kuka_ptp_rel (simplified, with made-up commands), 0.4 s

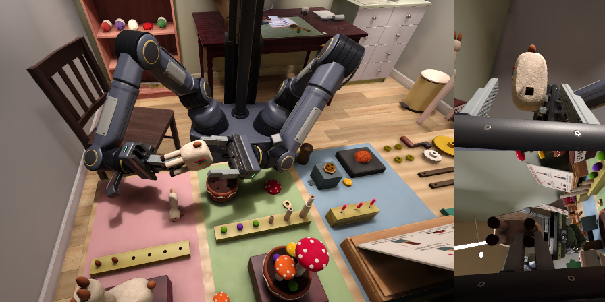R joints 6 35 -25 90 88 104 152, 527 -193 168, 24 95 21, -14 24 -96, 12. L joints -16 42 3 104 124 71 32, 520 -111 192, 34 -86 37, -94 -29 19, 82. Torso joints 275. Base. Camera 881 -75 591, -69 1 -73, -1 100 2

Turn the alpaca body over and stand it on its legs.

R: GRIP(0.0)
L: PTP_REL {A1 -1.93, A2 1.60, A3 1.22, A4 -3.86, A5 1.61, A6 -3.14, A7 0.67}
